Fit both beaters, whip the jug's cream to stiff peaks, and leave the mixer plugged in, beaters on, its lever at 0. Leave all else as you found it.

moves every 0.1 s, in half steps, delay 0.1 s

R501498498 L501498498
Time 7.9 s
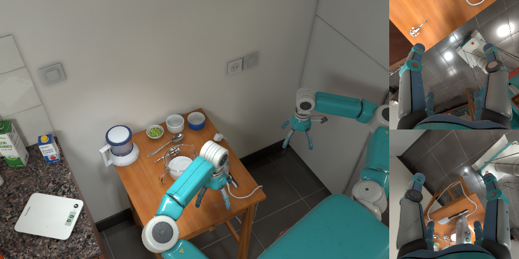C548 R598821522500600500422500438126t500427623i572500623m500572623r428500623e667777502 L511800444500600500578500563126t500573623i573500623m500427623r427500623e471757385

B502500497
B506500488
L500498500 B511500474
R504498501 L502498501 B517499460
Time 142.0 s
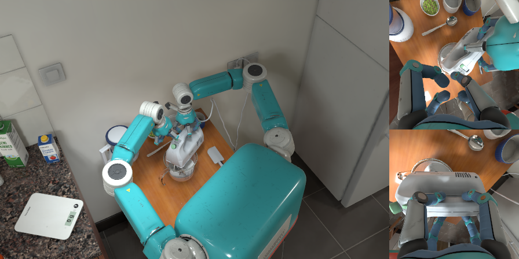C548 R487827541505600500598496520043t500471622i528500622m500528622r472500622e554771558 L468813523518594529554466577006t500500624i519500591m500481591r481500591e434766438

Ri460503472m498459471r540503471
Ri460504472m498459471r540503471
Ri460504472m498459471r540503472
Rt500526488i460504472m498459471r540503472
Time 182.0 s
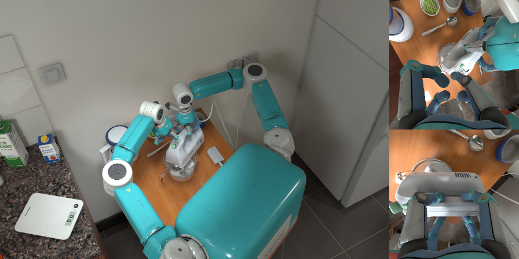C548 R487827541505600500598496520044t500470622i528500623m500527622r472500621e554771558 L468813523518594529554466577006t500500624i519500591m500481591r481500591e434766438

Rt499523490i462508474m495460472r540507471
Rt499523490i462508474m495460472r540507471
Rt499523490i462508474m495460472r540507471
Ri462508474m495460472r540507472
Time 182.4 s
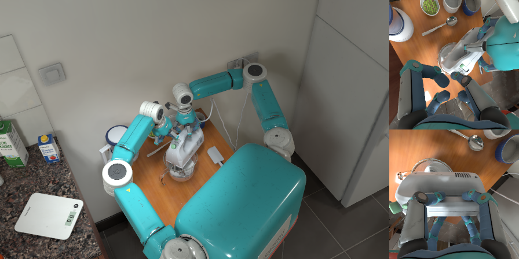C548 R487827541505600500598496520044t500470622i528500623m500527622r472500621e554771558 L467813523518594529554466577006t500500624i519500591m500481591r481500591e434766438

Rt499523491i462508474m495460472r540507472
Rt499523491i462508474m495460472r540507472
Ri462508474m495460472r540507472
Rt499523490i462508474m495460472r540507471
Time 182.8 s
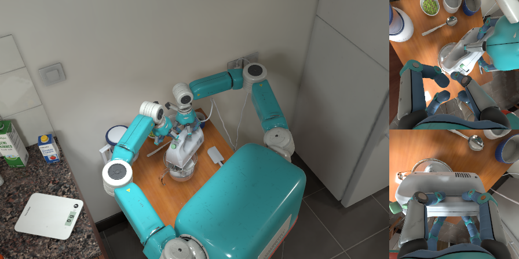C548 R487827541505600500598496520044t500470622i528500623m500527622r472500621e554771558 L468813523518594529554466577006t500500624i519500591m500481591r481500591e434766438

Rt499523490i462508474m495460472r540507471
Rt499523490i462508474m495460472r540507471
Ri462508474m495460472r540507472
Ri462508474m495460472r540507472
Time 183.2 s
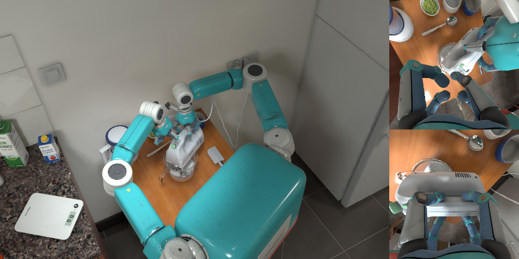C548 R487827541505600500598496520044t500470622i528500623m500527622r472500621e554771558 L467813523518594529554466577006t500500624i519500591m500481591r481500591e434766438

Rt499523491i462508474m495460472r540507472
Rt499523491i462508474m495460472r540507472
Ri462508474m495460472r540507472
Rt499523490i462508474m495460472r540507471
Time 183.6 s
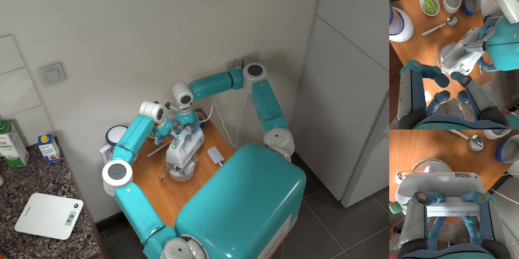C548 R487827541505600500598496520044t500470623i528500623m500527622r472500621e554771558 L468813523518594529554466577006t500500624i519500591m500481591r481500591e434766438

Rt499523490i462508474m495460472r540507471
Rt499523490i462508474m495460472r540507471
Ri462508474m495460472r540507472
Ri462508474m495460472r540507472
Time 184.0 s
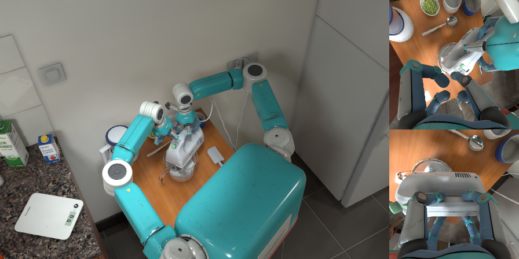C548 R487827541505600500598496520044t500470622i528500623m500527622r472500621e554771558 L467813523518594529554466577006t500500624i519500591m500481591r481500591e434766438

Rt499523491i462508474m495460472r540507472
Rt499523491i462508474m495460472r540507472
Ri462508474m495460472r540507472
Rt499523490i462508474m495460472r540507471
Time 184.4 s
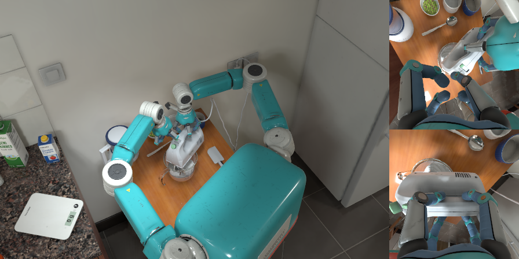C548 R487827541505600500598496520044t500470623i528500623m500527622r472500621e554771558 L467813523518594529554466577006t500500624i519500591m500481591r481500591e434766438

Rt499523490i462508474m495460472r540507471
Rt499523490i462508474m495460472r540507471
Ri462508474m495460472r540507472
Ri462508474m495460472r540507472
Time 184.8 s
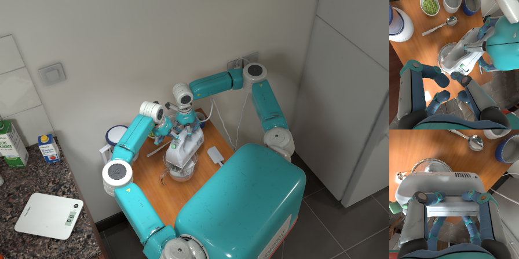C548 R487827541505600500598496520044t500470622i528500623m500527622r472500621e554771558 L468813523518594529554466577006t500500624i519500591m500481591r481500591e434766438

Rt499523491i462508474m495460472r540507472
Rt499523491i462508474m495460472r540507472
Ri462508474m495460472r540507472
Rt499523490i462508474m495460472r540507471
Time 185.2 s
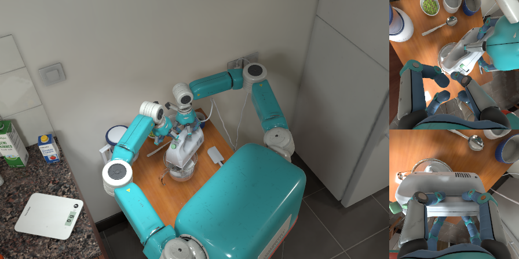C548 R487827541505600500598496520044t500470623i528500623m500527622r472500621e554771558 L467813523518594529554466577006t500500624i519500591m500481591r481500591e434766438

Rt499523490i462508474m495460472r540507471
Ri462508474m495460473r540507472
Ri462508474m495460473r540507472
Ri462508474m495460473r540507472
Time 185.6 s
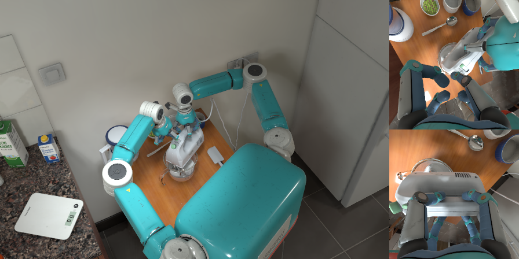C548 R487827541505600500598496520044t500470622i528500623m500527622r472500621e554771558 L467813523518594529554466577006t500500624i519500591m500481591r481500591e434766438

Ri462508474m495460472r540507472
Ri462508474m495460472r540507472
Ri462508474m495460473r540507472
Ri462508474m495460473r540507472
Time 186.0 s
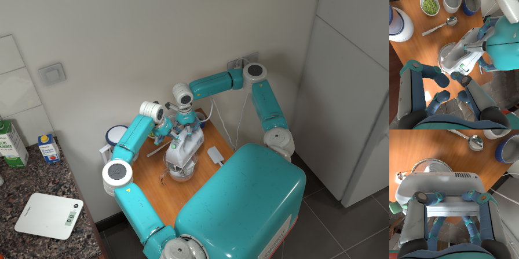C548 R487827541505600500598496520044t500470622i528500623m500527622r472500621e554771558 L467813523518594529554466577006t500500624i519500591m500481591r481500591e434766438

Ri462508474m495460473r540507472
Rt499523491i462508474m495460472r540507472
Rt499523491i462508474m495460473r540507472
Ri462508474m495460473r540507472
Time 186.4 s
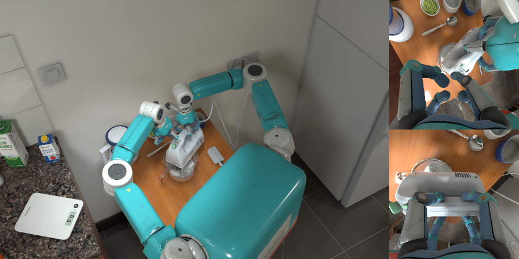C548 R487827541505600500598496520044t500470623i528500623m500527622r472500621e554771558 L468813523518594529554466577006t500500624i519500591m500481591r481500591e434766438

Ri462508474m495460473r540507472
Ri462508474m495460473r540507472
Ri462508474m495460473r540507472
Ri462508474m495460473r540507472
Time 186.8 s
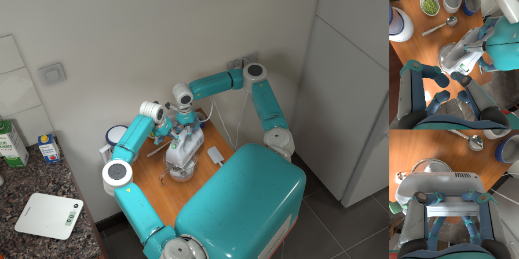C548 R487827541505600500598496520044t500470623i528500623m500527622r472500621e554771558 L467813523518594529554466577006t500500624i519500591m500481591r481500591e434766438

Ri462508474m495460473r540507472
Ri462508474m495460473r540507472
Ri462508474m495460473r540507472
Ri462508474m495460473r540507472
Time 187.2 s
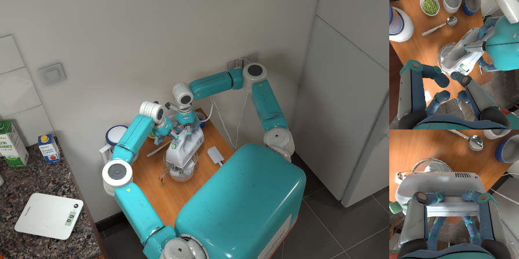C548 R487827541505600500598496520044t500470623i528500623m500527622r472500621e554771558 L467813523518594529554466577006t500500624i519500591m500481591r481500591e434766438

Ri462508474m495460473r540507472
Ri462508474m495460473r540507472
Ri462508474m495460473r540507472
Ri462508474m495460473r540507472
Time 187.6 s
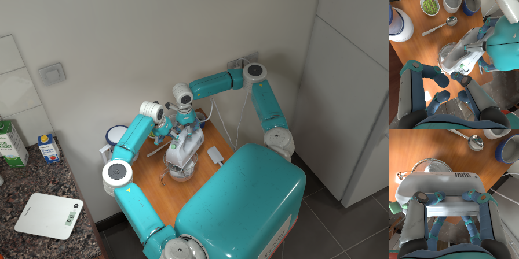C548 R487827541505600500598496520044t500470623i528500623m500527622r472500621e554771558 L468813523518594529554466577006t500500624i519500591m500481591r481500591e434766438

Ri462508474m495460473r540507472
Ri462508474m495460473r540507472
Ri462508474m495460473r540507472
Ri462508474m495460473r540507472
